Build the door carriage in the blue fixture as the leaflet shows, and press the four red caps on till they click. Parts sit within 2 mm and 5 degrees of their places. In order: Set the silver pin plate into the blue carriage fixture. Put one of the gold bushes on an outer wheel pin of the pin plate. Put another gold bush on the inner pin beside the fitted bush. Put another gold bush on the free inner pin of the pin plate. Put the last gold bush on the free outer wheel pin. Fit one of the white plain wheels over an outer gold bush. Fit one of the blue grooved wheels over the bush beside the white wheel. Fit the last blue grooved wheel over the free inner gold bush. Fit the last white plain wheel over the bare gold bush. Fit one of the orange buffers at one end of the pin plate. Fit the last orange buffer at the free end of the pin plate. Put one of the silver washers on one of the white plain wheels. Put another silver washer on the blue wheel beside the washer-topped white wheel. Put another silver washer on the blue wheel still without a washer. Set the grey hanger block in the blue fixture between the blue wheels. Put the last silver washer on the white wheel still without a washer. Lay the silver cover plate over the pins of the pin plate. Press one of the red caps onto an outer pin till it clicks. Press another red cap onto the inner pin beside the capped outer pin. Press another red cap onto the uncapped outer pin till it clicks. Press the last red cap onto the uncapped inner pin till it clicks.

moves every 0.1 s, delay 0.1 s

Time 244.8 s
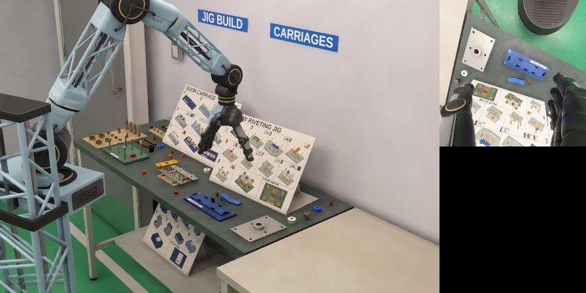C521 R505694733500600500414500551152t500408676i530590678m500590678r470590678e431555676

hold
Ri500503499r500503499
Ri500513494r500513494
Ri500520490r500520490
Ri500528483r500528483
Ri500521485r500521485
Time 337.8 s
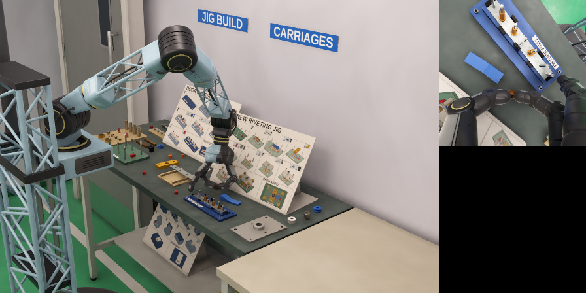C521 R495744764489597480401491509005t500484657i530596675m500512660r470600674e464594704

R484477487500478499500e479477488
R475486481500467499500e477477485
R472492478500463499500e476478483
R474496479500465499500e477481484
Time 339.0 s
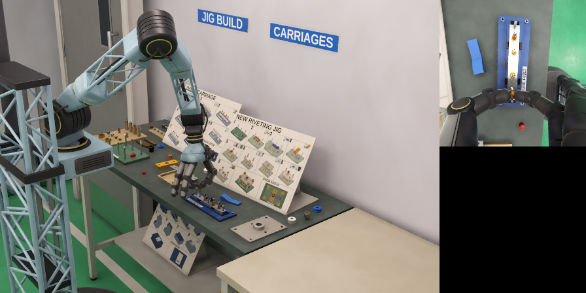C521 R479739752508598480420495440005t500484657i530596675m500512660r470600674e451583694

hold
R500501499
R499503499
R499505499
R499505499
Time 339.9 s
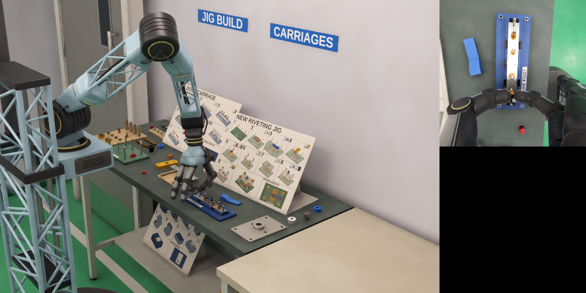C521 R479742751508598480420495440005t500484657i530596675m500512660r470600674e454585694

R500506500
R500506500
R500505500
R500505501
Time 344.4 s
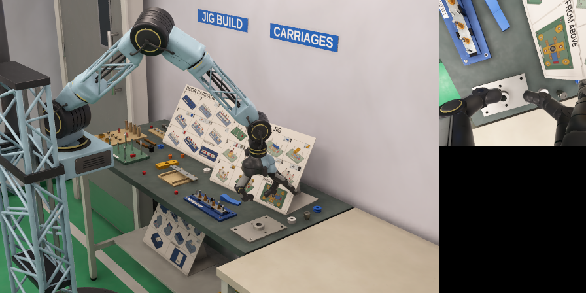C521 R536731711505599509599494515038t500468658i530625657m500530660r470624657e452581698

R542510499496547501500
R543512502496544502500
R541514504497541502500
R533517503498533502500
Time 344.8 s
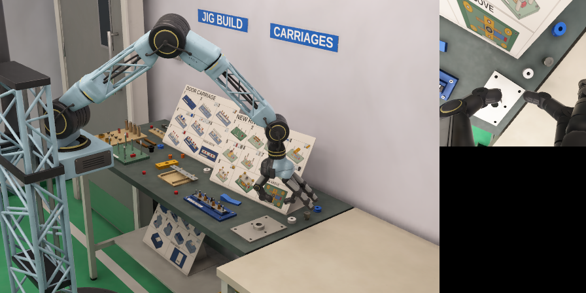C521 R554735711504600501587496450038t500468658i530625657m500530660r470624657e465591714

R524518503498523501500
R513516502499513501500
R505514501
R500509500
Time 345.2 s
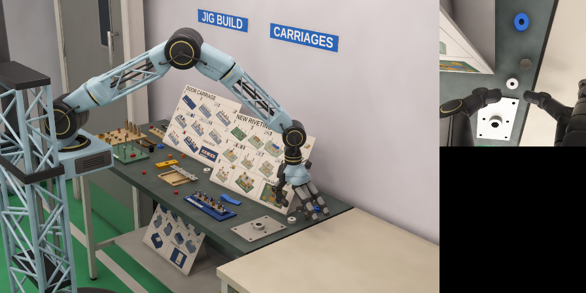C521 R563743711501600498567498426038t500468658i530625657m500530660r470624657e472601719

hold
R499500501
hold
R500501500
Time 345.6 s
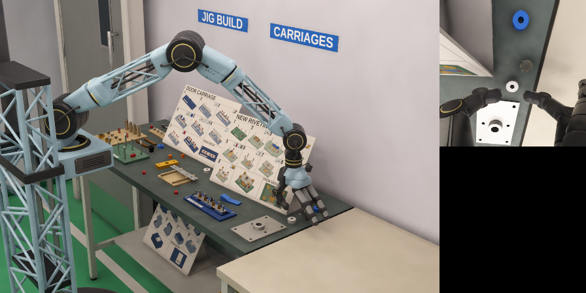C521 R563744711502600498568497427038t500468658i530625657m500530660r470624657e472601719

R500504500
R500510500
R500515500
R500516501
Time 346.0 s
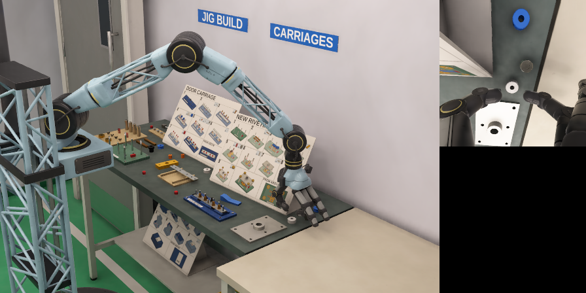C521 R563747711502600498568497427038t500468658i530625657m500530660r470624657e473603719

R500514500
R499513500e503508497
R499511500e502506497
R500507500e502505498
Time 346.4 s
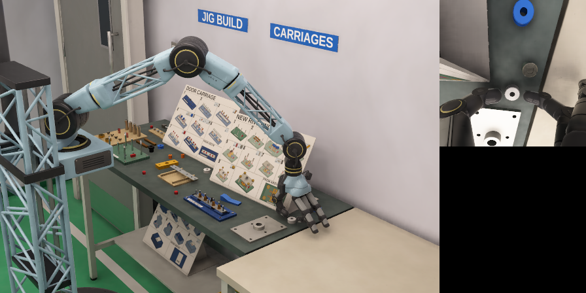C521 R563754711502600498568497427038t500468658i530625657m500530660r470624657e475607718

hold
R500501500
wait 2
R500500500t500503501m500497500
R500499500t500505500m500495500
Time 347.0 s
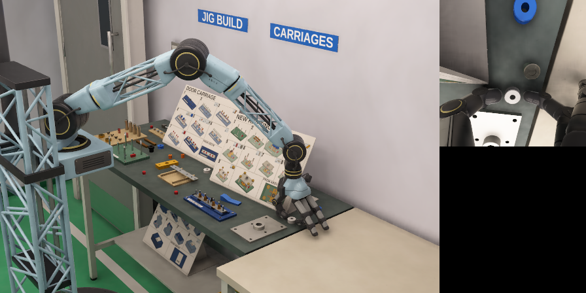C521 R563754711502600498568498427036t500469658i530625657m500528660r470624657e475607718

Rm500495500
Rt500504500m500495500
Rm500495500
Rt500503500m500495500
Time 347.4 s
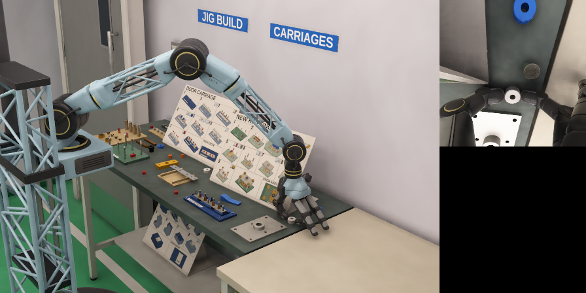C521 R563754711502600498568497427027t500473658i530625657m500523660r470624657e475607718

Rt500500499i500499501m500497498r500499501
Rt500502498i500494505m500494497r500496504
Rt500504497i500493506m500491495r500493506
Ri500492506m500492496r500492506
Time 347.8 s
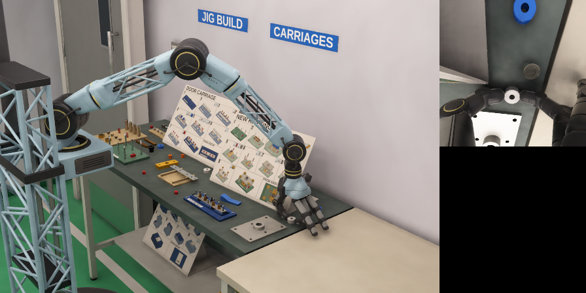C521 R563754711502600498568497427025t500473657i530620661m500522659r470621660e475607718

R500498500t500506498i500492506m500491497r500492506
R500493500i500492506r500492506
R499487500i500492505r500492505
R496482501500503500500i500492505m500491496r500492505
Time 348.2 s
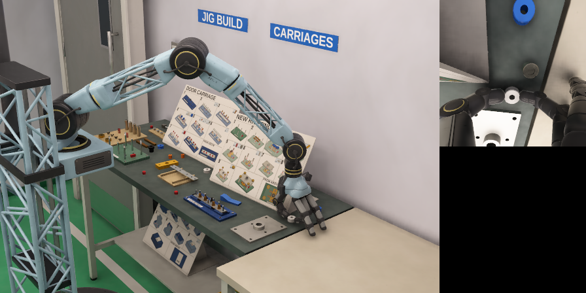C521 R563751711502600498568497427025t500474657i530611668m500521660r470611667e474605718

R490481502500507500500i500492505r500492505
R478481506500516500500i500492505r500492505
R463483509500526500500i500492504r500492505
R450483512500536500500i500492504r500492504
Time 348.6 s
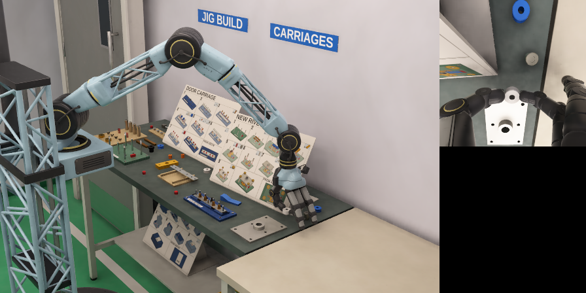C521 R551743714502600498544497410025t500474657i530600674m500521660r470600674e468594723

R442484514500542501500
R438487515500545501500
R437490516500546501500i500498501r500498501e472466530
R437492516501546501500
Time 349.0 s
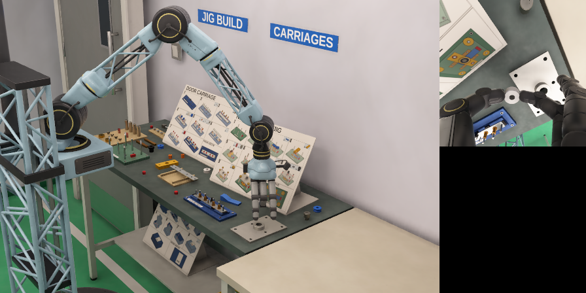C521 R529738720501600497488497401024t500474657i530596676m500521660r470596676e457578736

R438493516501545501500
R444496515501540501500
R451498514500535501500
R462503510500528501500
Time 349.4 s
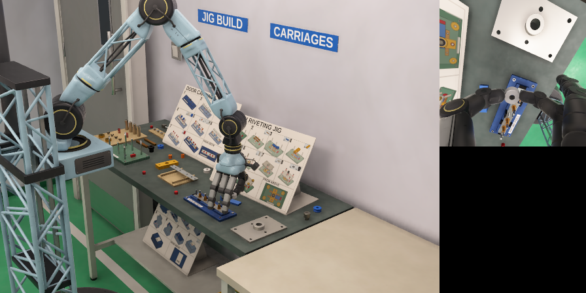C521 R505736726500600498434499425024t500474657i530595676m500521660r470595676e446568746

R472507508500520501500
R485511504500511501500
R495511501
R499508500
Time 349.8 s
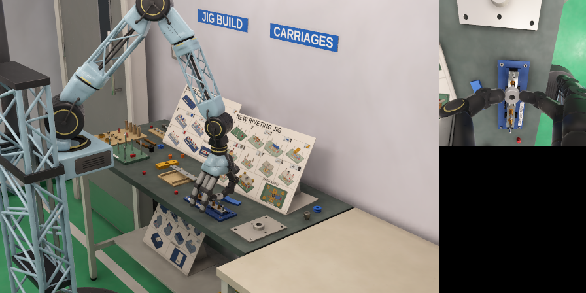C521 R497740728499600498421498439024t500474657i530595676m500521660r470595676e446568749

R500503500
hold
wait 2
R501500498
R501501497
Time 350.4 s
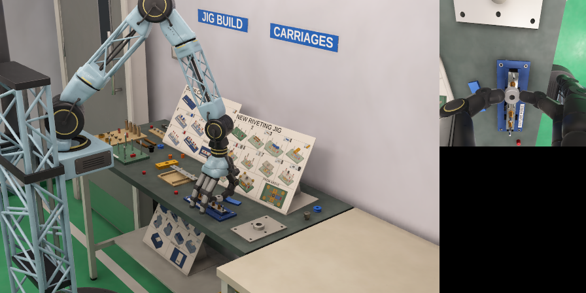C521 R497740728499600498421498439024t500474657i530595676m500521660r470595676e447569749

R501503497
R501505498
R501505499
R500505500
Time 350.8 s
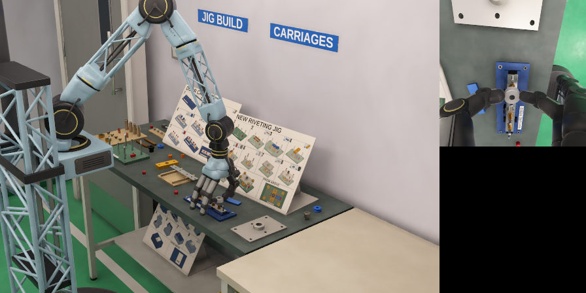C521 R498742727499600498421498439024t500474657i530595676m500521660r470595676e448570748

R500506500
R500506500
R500506500
R499506501
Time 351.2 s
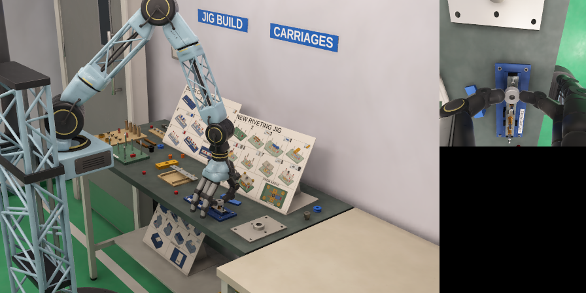C521 R498744727499600498421498439024t500474657i530595676m500521659r470595676e450572748

R500506501
R500506500
R500505500
R500504500
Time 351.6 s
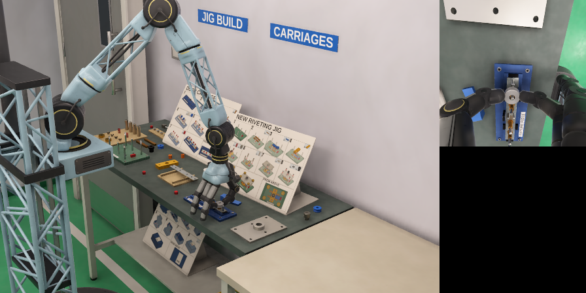C521 R498747727499600498421498439024t500474657i530595676m500521659r470595676e451573748

hold
hold
hold
Rt500503499m500495498
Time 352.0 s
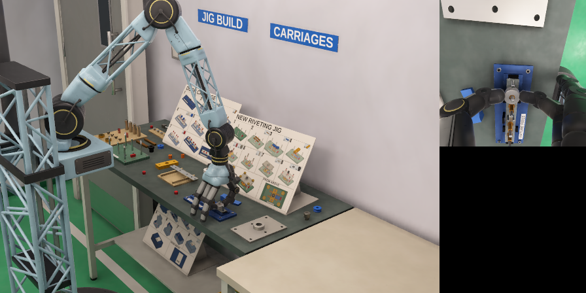C521 R498747727499600498421498439024t500474657i530595676m500521659r470595676e452574748

Rt500501500m500499500
Rt500499500m500501500
hold
Rt500498500
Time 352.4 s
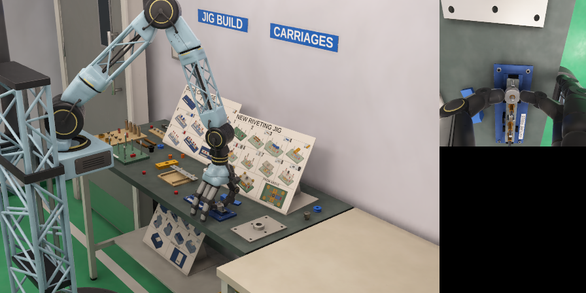C521 R498747727499600498421498439027t500473658i530595676m500523660r470595676e452574748

Rm500501500
Rt500494500i500502499m500505499r500502499
R500498500i500515492m500507500r500515492
R500489500t500497500i500517491r500519489
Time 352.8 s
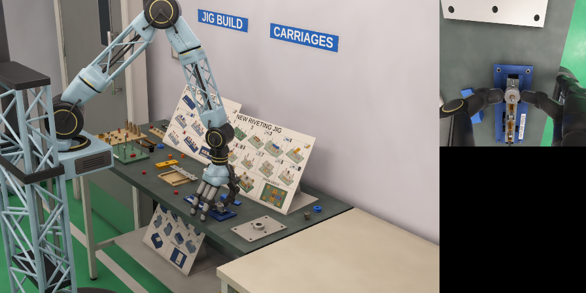C521 R498747727499600498421498439035t500469657i530599674m500527659r470599674e452573748

R501481499i500516490m500503500r500522486
R510477497500498500500i500515489r500515489
R522479493501496500500i500512490r500510492e495494492
R541485486503494501500i500509493r500504496
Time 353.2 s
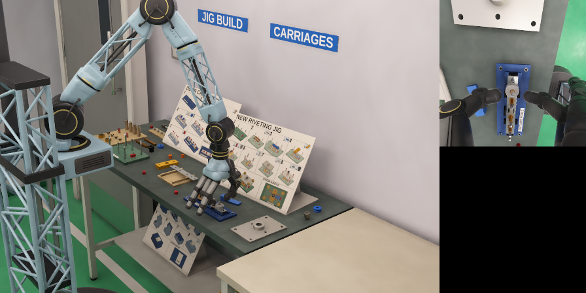C521 R501740726499600499422498438039t500468657i530618663m500530660r470620661e448569747

R557489479504492502500i500505496r500505496
R566494477504490503500
R568495477504490503500r500505496
R566496478504490502500r500502498
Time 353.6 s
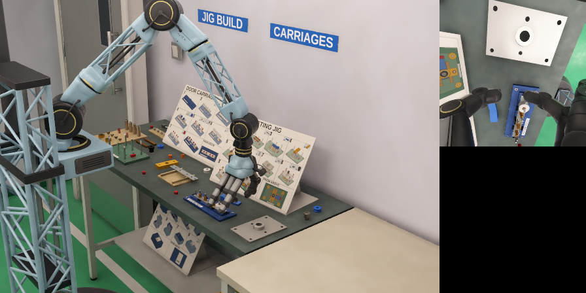C521 R524736718495600503430499428039t500468657i530624658m500530660r470623658e458580739

R564497479504490502500i500501499
R560499484504490502500r500501499
R557500489503490501500e527542480
R554502494502489501500i500502498r500503497
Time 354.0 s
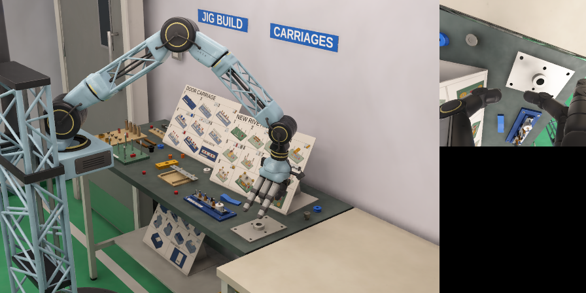C521 R554735710489599508443500418039t500468657i530623658m500530660r470623659e471597731

R550504504501486501500
R547506513500483500500
R545508523499480499500
R544510532498477499500
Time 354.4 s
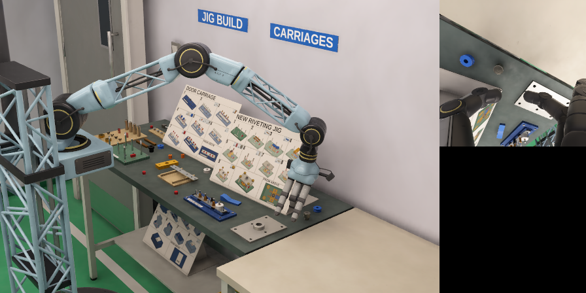C521 R571736712486599506461500408039t500468657i530623659m500530660r470622659e481618730

R539512539498475498500
R530512538498477497500
R520511532498481497500
R513513524498486497500
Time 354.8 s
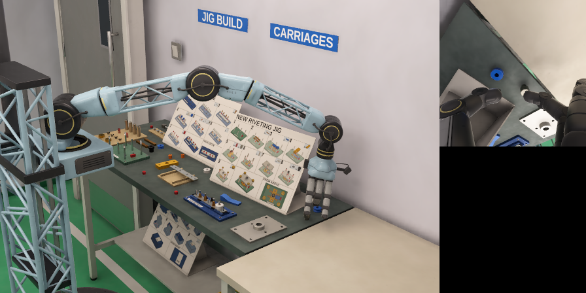C521 R587741727487599498497497400039t500468657i530623659m500530660r470622659e486636737

R507515517499491497500
R503514509
R500511503500499499500
R500507500
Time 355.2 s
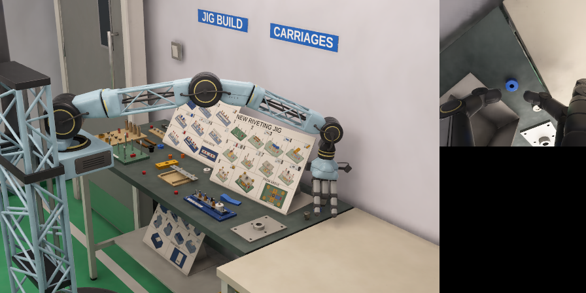C521 R589747732489599496505496400039t500468657i530623659m500530660r470622659e487640740

R500501500
hold
hold
R500501500
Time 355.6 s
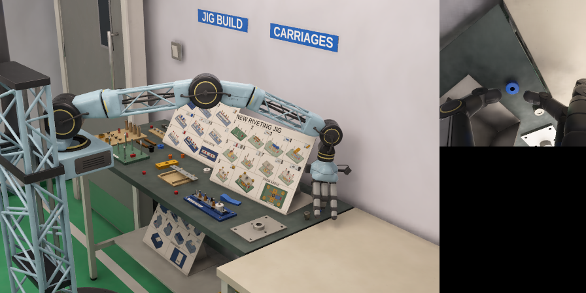C521 R589748732490599496505496400039t500468657i530623659m500530660r470622659e487640740

R500503500
R500505500
R500506501
R499505501
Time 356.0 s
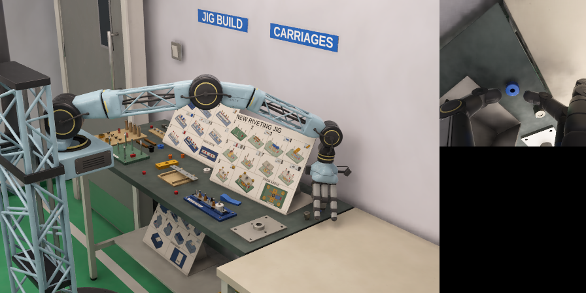C521 R589750732489599496505496400039t500468657i530623659m500530660r470622659e487642740

R499505500
R500506500
R500506500
R500506500
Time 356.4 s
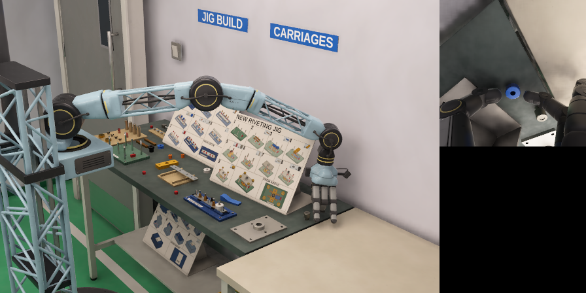C521 R589752732489599496505496400039t500468657i530623659m500530660r470622659e487643740

R500505500
R500505500
R500504500
R500504500
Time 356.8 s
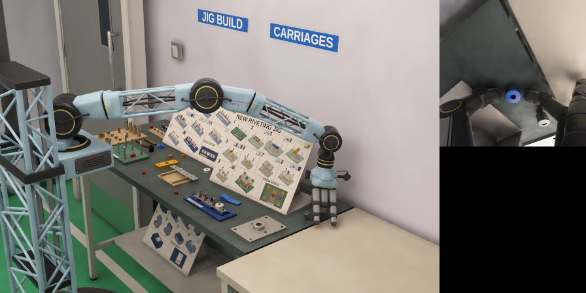C521 R589754732490599496505496400039t500468657i530623659m500530660r470622659e488644740

R500499500
Rt500500501
hold
hold
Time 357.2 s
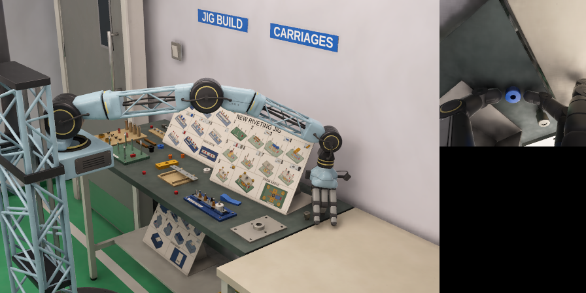C521 R589754732490599496505496400039t500468658i530623659m500530660r470622659e488644740

R500500500
hold
Rt500503500i500502498m500498500r500502498
Rt500505500m500496500
R500499500
Rt500504500m500496500r500503497
Rm500496500
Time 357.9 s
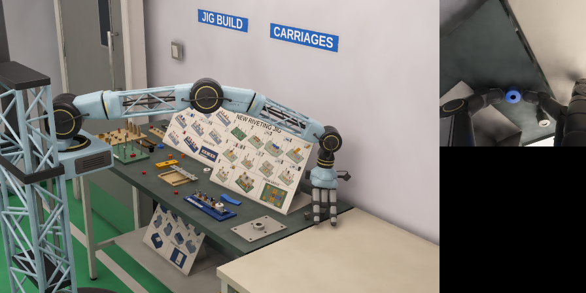C521 R589754732490599496505496400029t500473658i530622660m500525659r470621660e488644740

Rt500503500m500496500
Rt500503500m500496501
Rt500500499i500502498m500498499r500503497
Rt500501498i500499500m500495497r500500499
Rt500503498i500495504m500492496r500496503
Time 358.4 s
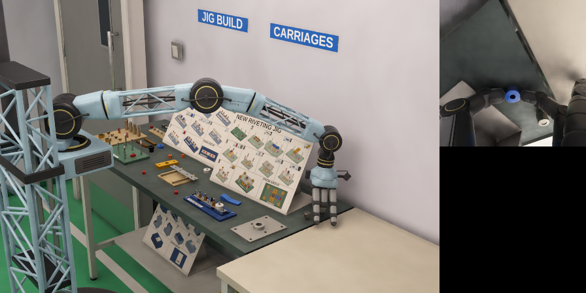C521 R589754732490599496505496400026t500473657i530619662m500523659r470618663e488644740

Rt500504498i500493506m500493497r500494505
Rt500506498i500494504m500492497r500495504
Ri500494504r500496503
R499498500i500494504r500496502
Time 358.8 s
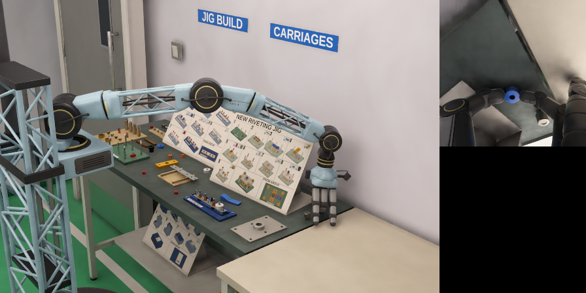C521 R589754732490599495505496400025t500474657i530614666m500522659r470611668e488644740

R499492500t500506498i500492505m500491497r500497502
R499486499i500492505r500498501
R499483496501502501500i500492505r500495503
R497482490501506502500i500493504r500496503
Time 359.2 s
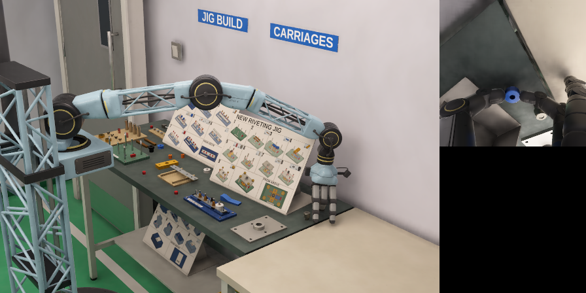C521 R588748731489599496503496400024t500474658i530604672m500522659r470606671e487641740

R493483481502511503500r500496502
R485483472503516504500
R473482463504522505500i500497501r500501499
R463481462504525504500i500497501r500498501
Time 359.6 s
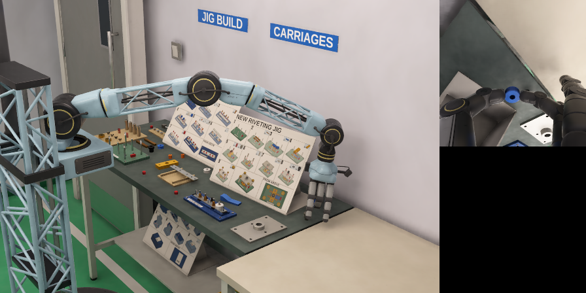C521 R580741719484599504477500403024t500474658i530599675m500522659r470604672e485632733

R457483468503523502500i500497501r500496502
R456487477502520501500i500496501r500496502
R455490487501517501500
R453492495501514501500r500497501
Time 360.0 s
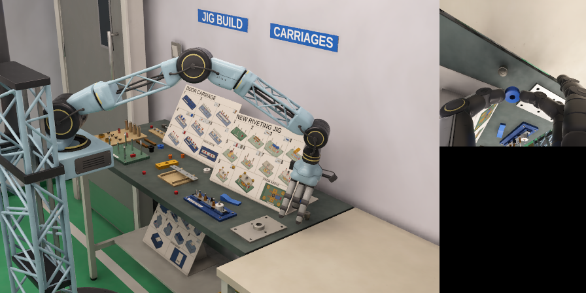C521 R564736711485598511452503412024t500474658i530595676m500522659r470600674e477609728

R450494503500512500500
R446496510499510500500r500497501
R442498517498510500500r500497501
R439499522497509500500
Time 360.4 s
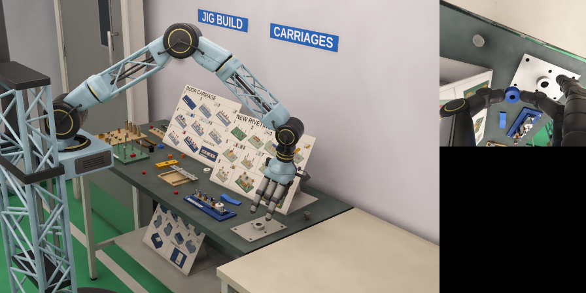C521 R541734714488598513438503421024t500474658i530594676m500522659r470596676e466590732

R438499524497509500500e470461518
R438500525497509500500e470464517
R438501526497509500500
R440501526497508500500
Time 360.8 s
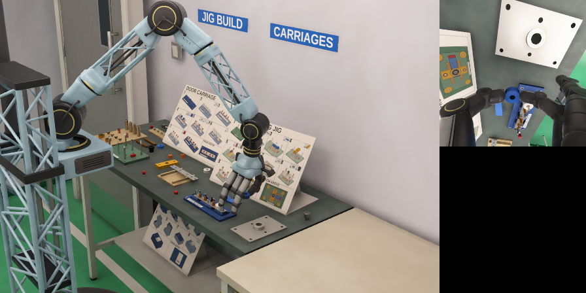C521 R512734726492599510427500432024t500474658i530594676m500522659r470595676e453574739

R443502524497507500500
R452505520498506501500
R462508516498505501500
R477510510499503501500
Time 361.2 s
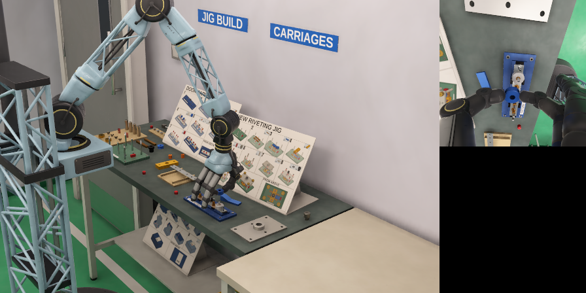C521 R493737734493599507422498438024t500474658i530594676m500522659r470595676e445567746

R490511504
R499509500
R501505500500500501500
hold
